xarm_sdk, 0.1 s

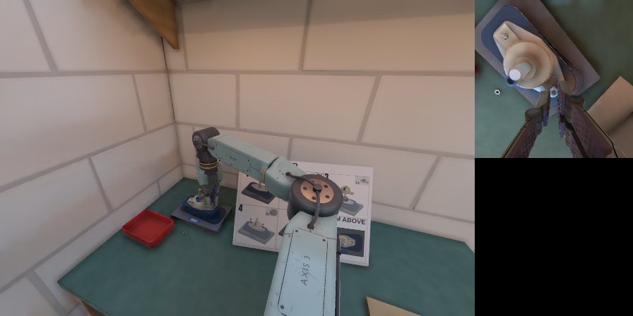R 800 74 95, 0 0 -100, 39 -92 0, 9. Base. Camera 248 -3 544, 90 -3 -44, -4 -100 0
arm.set_servo_cartesian([799.8, 73.9, 94.7, 179.9, -0.1, 23.2])
arm.set_gripper_position(64)
base.move(0.0, 0.0, 0.0)

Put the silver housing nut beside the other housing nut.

arm.set_servo_cartesian([799.8, 74.9, 116.7, 179.9, -0.2, 23.2])
arm.set_gripper_position(40)
base.move(0.1, 0.1, 0.0)
